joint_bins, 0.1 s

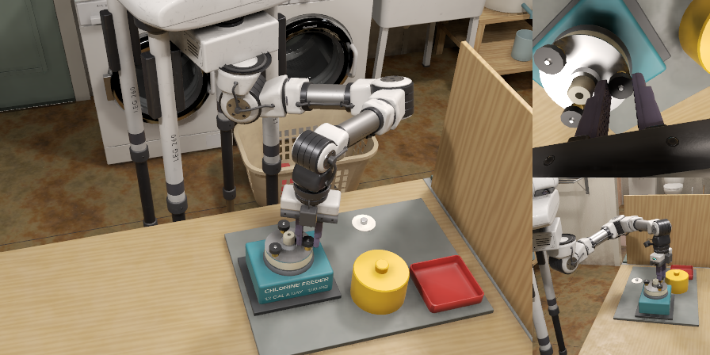R joints -44 100 73 112 74 101 151, 662 -105 150, 0 -1 -100, 68 74 -1, 24. Torso joints 593. Base. Camera 1411 -679 1110, -64 41 -65, 54 84 0

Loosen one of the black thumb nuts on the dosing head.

127 133 132 128 125 123 87 24 129 128 128 128
